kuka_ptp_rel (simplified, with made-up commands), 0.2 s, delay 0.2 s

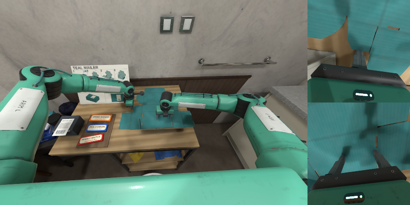R joints 70 31 -94 101 66 -79 73, 548 -99 15, 7 0 -100, -1 -100 0, 85. L joints 92 21 -124 78 99 -58 -36, 651 141 12, 0 2 -100, -100 1 0, 0. Torso joints 657. Base. Camera 130 -3 646, 67 -4 -74, -5 -100 0

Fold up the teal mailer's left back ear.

R: PTP_REL {A1 0.00, A2 0.02, A3 -0.01, A4 0.07, A5 -0.03, A6 -0.01, A7 0.04}
L: PTP_REL {A1 0.79, A2 0.28, A3 0.44, A4 0.71, A5 0.17, A6 -0.77, A7 0.24}
